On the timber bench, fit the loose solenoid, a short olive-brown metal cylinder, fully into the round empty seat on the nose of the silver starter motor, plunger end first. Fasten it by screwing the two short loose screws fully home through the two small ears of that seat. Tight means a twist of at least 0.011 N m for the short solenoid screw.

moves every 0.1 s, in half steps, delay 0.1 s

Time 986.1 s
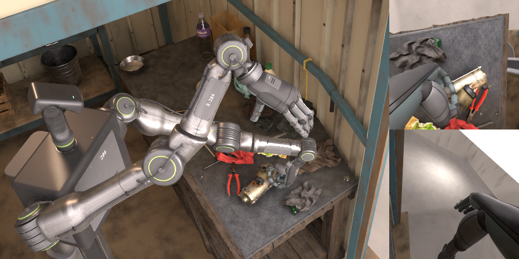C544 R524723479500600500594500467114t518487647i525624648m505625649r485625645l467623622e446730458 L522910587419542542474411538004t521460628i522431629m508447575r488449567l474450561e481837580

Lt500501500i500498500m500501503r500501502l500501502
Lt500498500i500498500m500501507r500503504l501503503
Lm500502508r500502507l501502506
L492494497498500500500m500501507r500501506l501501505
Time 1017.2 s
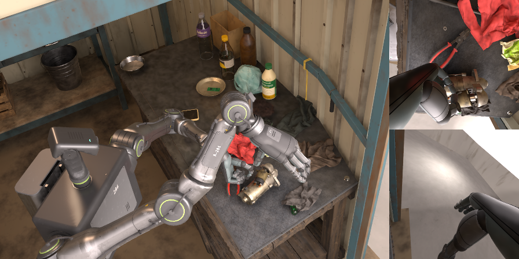C544 R523769479500600500594500467114t518487647i525624648m505625649r485625645l467623622e446775458 L506907588591536479536407497000t521456628i523436630m508446575r488449567l474450561e419882657

Re499504504
hold
L498498498
hold
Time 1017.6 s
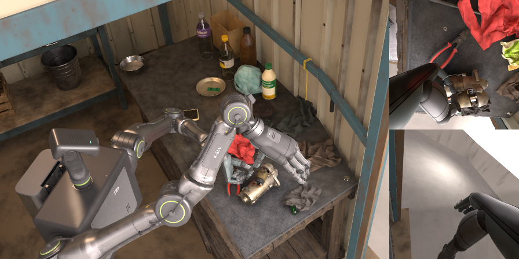C544 R523769479500600500594500467114t518487647i525624648m505625649r485625645l467623622e446776458 L506907588591536479536407497000t521456628i523436630m508446575r488449567l474450561e419882658

R496500499
hold
hold
L498498500500502498500
L500502500500506498500
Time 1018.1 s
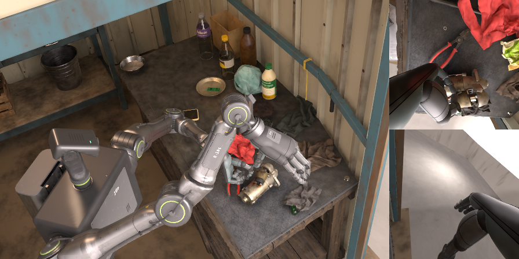C544 R523770479500600500594500467114t518487647i525624648m505625649r485625645l467623622e446776458 L506907588591536479536407497000t521456628i523436630m508446575r488449567l474450561e419882658

L502504500501510496500
L504506501501514496500
L504506503499514494500
L504506503499514494500
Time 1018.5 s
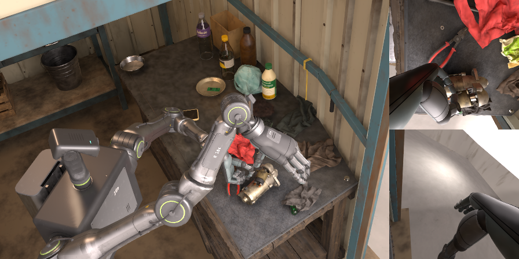C544 R523770479500600500594500467114t518487647i525624648m505625649r485625645l467623622e446776458 L507908587590534474534406495000t521456628i523436630m508446575r488449567l474450561e417880659

L502506500499514494500
L502506500501514496500
L502504500501512496500
L504504501
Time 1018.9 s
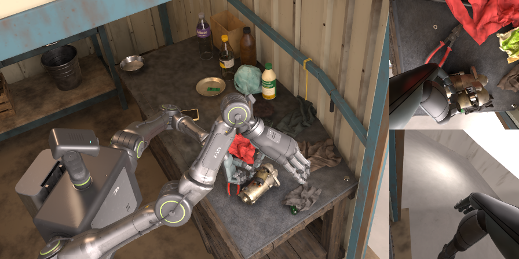C544 R523770479500600500594500467114t518487647i525624648m505625649r485625645l467623622e446776458 L508909587589531467531405493000t521456628i523436630m508446575r488449567l474450561e414878662

hold
L502500500
L502500500
L504500503
